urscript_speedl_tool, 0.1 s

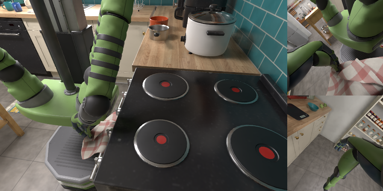R -501 186 29, 0 100 0, -15 0 -99, 118, tips 15 -28 141, 23 110 144, 6 110 144. L -236 542 393, 0 100 0, 93 0 -38, 1, tips 12 -34 146, 23 -48 143, 6 -52 144. Camera 1303, -1 64 77, 100 1 0

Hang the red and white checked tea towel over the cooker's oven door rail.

speedl(in_tool([0.000, 0.000, 0.000, 0.00, 0.00, 0.00]), a=5) # right
rq_move(0) # right
set_thumb([0.000, 0.000, 0.000]) # right
set_index([0.000, 0.000, 0.000]) # right
set_middle([0.000, 0.000, 0.000]) # right
speedl(in_tool([-0.004, -0.010, 0.000, 0.00, 0.00, 0.00]), a=5) # left
rq_move(207) # left
set_thumb([-0.006, 0.205, 0.015]) # left
set_index([0.009, -0.147, 0.029]) # left
set_middle([0.003, -0.107, 0.015]) # left
